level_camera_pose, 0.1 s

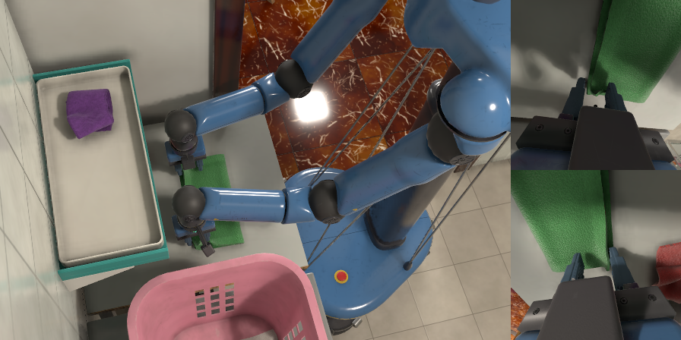R -69 1629 808, 7 100 2, -97 7 -24, 44. L -41 1629 611, 7 100 2, 96 -8 27, 35. Base. Camera 2514, 6 90 44, 100 -6 0
R483907452507600502403507476044 L490907403507600502596492527035 B500500500

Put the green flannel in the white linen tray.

R481906451505600501403505477046 L489906403505600501596495528044
